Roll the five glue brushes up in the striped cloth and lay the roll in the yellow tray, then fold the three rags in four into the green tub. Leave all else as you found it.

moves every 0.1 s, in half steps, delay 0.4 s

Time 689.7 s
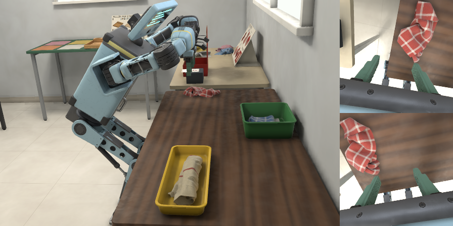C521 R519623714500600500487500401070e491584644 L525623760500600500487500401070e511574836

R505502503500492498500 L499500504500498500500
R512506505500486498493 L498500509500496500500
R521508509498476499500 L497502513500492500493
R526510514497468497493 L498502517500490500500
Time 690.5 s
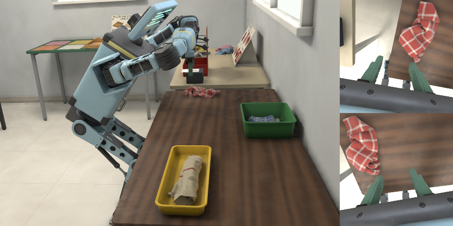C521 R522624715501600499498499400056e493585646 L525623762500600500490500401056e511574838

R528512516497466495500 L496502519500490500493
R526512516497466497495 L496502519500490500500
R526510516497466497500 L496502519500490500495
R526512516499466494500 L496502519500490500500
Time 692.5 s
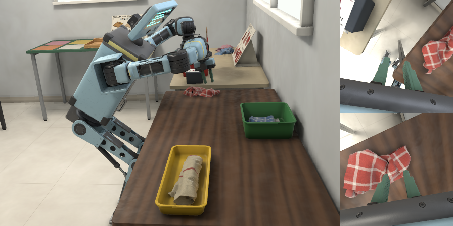C521 R548645740523597497594477474030e505596671 L521625783500600500527500404030e503580858

R500500500
hold
hold
R502506501
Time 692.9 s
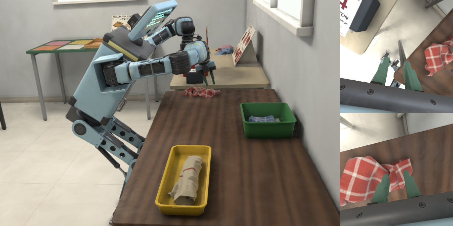C521 R550649744525597497596475489030e506599675 L521626786500600500531500405030e501581860

R506512501
R508518500500498498500e500502500
R508522500
R506524501
R506526501
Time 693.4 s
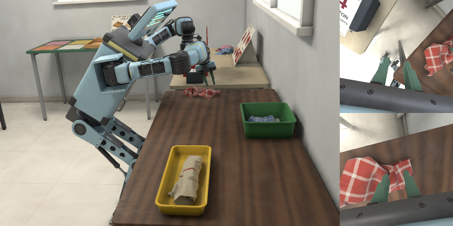C521 R551650744525597497596474488030e506599675 L521626785500600500531500405030e501581860

R506522499
R504516499
R502508500
hold
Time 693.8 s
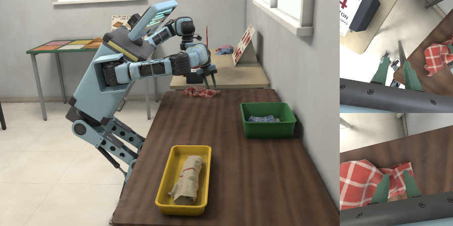C521 R552655744526596497596474489030e507601676 L521626785500600500531500405030e501581860

hold
hold
hold
hold
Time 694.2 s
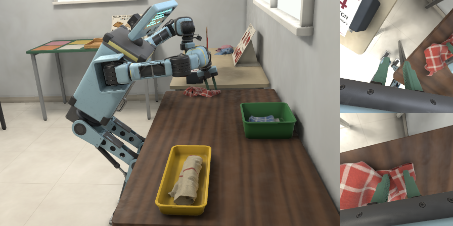C521 R553658744526596497596474489030e507603676 L521626785500600500531500405030e501581860

R500498498
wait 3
R500500500500500500493
hold
R498500500
R496502501500500500493
hold
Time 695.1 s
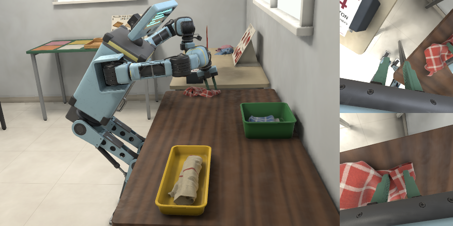C521 R553657744526596497596474489030e507603675 L521626785500600500531500405030e501581860

R498500500500500500494
hold
R500500500500500500497
hold
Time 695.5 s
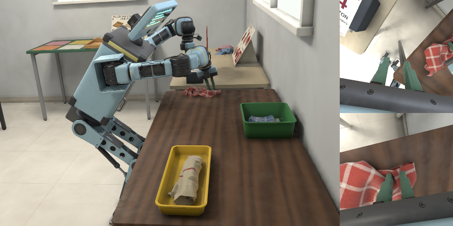C521 R552658744526596497596474489016e507603675 L521626785500600500531500405030e501581860

R500500500500500500497
hold
hold
hold
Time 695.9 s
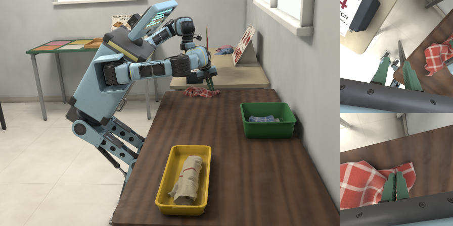C521 R552658744526596497596473489004e507603675 L521626785500600500531500405030e501581860

R503488495502506501500 L501502494500496500500
R507472488505512505504 L498504484500494500500
R515456478506520507500 L497508472500490500500
R518450471506526509500 L499512461500488500500e517486467
R516460472508528508500 L500516455500486500500
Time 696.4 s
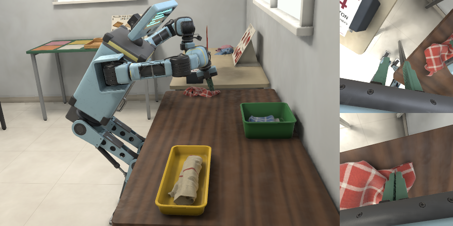C521 R552657744526596497596474489002e507603675 L521626785500600500532500405030e501581860

R512476472508528508500 L502518454500486500500
R510486475509530510500 L505522450500488500500
R511490477509530512500 L506524447500488500500
R509492475509530512500e498498490 L504526446498486500500
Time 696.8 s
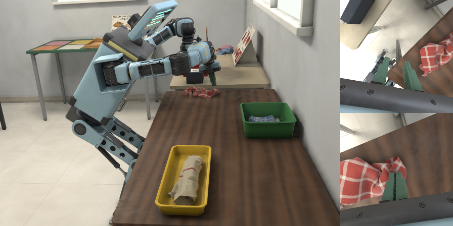C521 R555648739520598498594480472002e506600674 L520628779500600500539500408030e504579855

R508494473509530510500e497496486 L506526445498486500500
R508494473511530510500 L505526443500488500500
R510496473511530510500 L505528441500488500500e519498442
R512496472509530510500 L505528441500488498500
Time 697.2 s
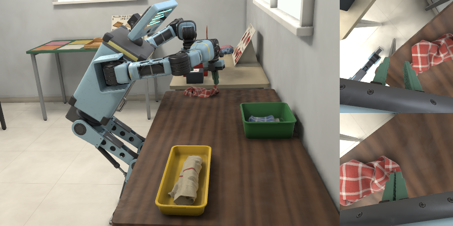C521 R558645734512599501587490451002e506599672 L521633768500600501548501412030e509578845

R510494473509528510500 L506526445500488498500
R508496480508524508500 L504520456500490500500
R505498485506518507500 L503514469498492500500
L502508483
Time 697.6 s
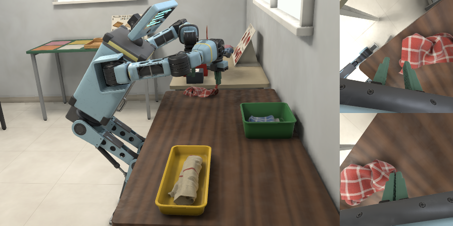C521 R560644728506600506574500433002e505599669 L522639755500600500556501417030e514578834

R501498498 L501502496500498500500
R500500500500500500500
R500500500
hold
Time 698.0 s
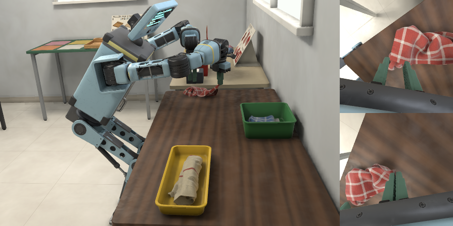C521 R561643724501599510562508422002e505600666 L523643747500600500562500421030e517580824

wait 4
L500504502495500495500
L499508504488500491500
L499510506482500486500
L499512506477500483500
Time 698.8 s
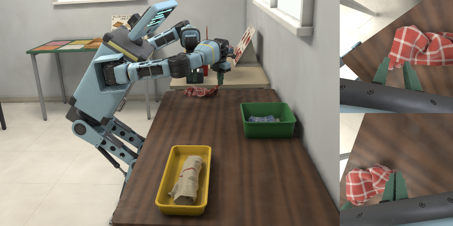C521 R561643724501599511562508422002e505600666 L523643747500600500562500422030e517580823

L499512506475500481500e488506554
L497514507475500481500e487506550
L499516504482500486500
L500518502488500491500
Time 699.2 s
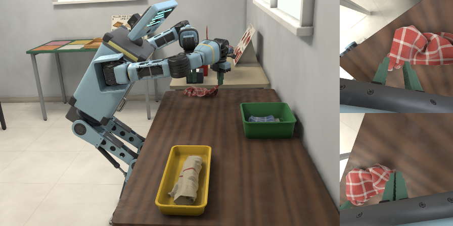C521 R561643724501599511562508422002e505600666 L523644747506600492562490422030e517580829

L503522497493500496500
L505524495
L504520493
L503514495
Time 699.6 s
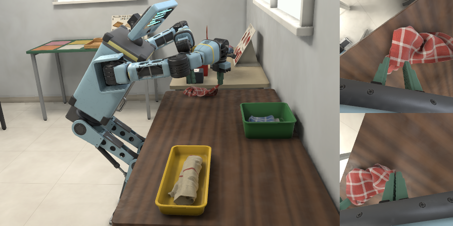C521 R561643724501599511562508422002e505600666 L523647749519595476559469425030e514582838

L501508498
hold
hold
hold
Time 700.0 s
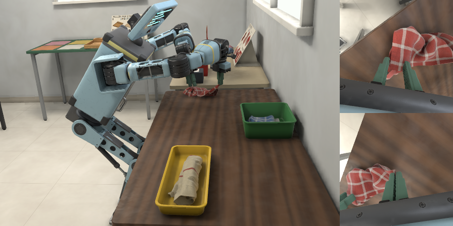C521 R561643724501599510562508422002e505600666 L524652748521594473559466426030e515585839

hold
L500500502500500498493
hold
L499500502500500500493
L499500502500500500493
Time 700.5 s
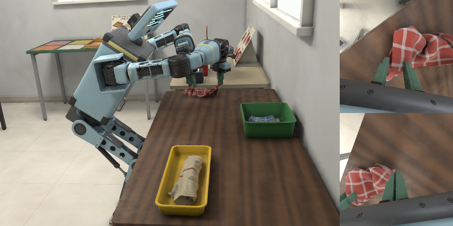C521 R561643724501599511562508422002e505600666 L524653747521594473559466426030e516586838

L499500502500500500493
L499502502500500500494
L500502500500500500496
L500500500500500500497
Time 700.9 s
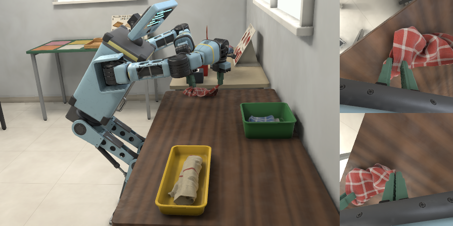C521 R561643724501599511562508422002e505600666 L524653748521594473558465426016e516586839

L500500500500500500497
hold
hold
hold
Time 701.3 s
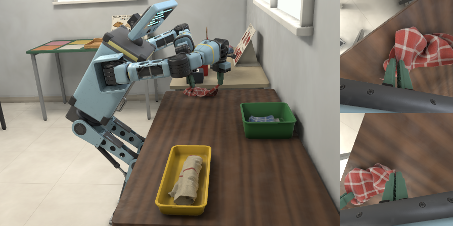C521 R561643724501599510562508422002e505600666 L524653748522594473558465426003e515586839

hold
L500484502503506503500
L503470503505510505500
L503462503507512504500
L503466503507512504500
L502480501
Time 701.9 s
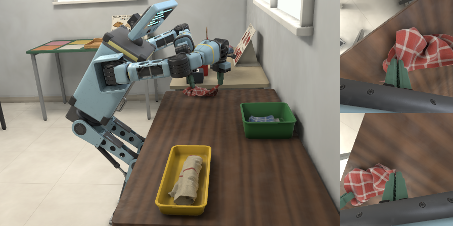C521 R561643724501599510562508422002e505600666 L523653748521594473558466426002e515586839

hold
L500500500
hold
hold
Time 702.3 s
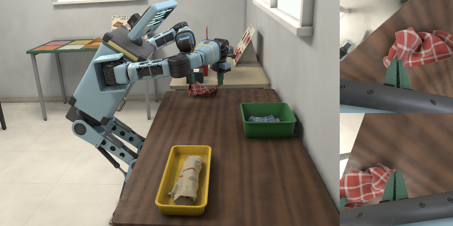C521 R561643724501599511562508422002e505600666 L524645749516596476553471420002e514583839

R499494496500508500500 L502494501500502500500
R498486492500516502500 L505486503500506502500e495492505
R497478488500526502500 L507476504501508504500e494490508
R497474486499534504500 L509472504501510504500e494490508
R498470484499536504500 L512470505501512504500e496496507
R498472484499536504500 L512470505501512504500
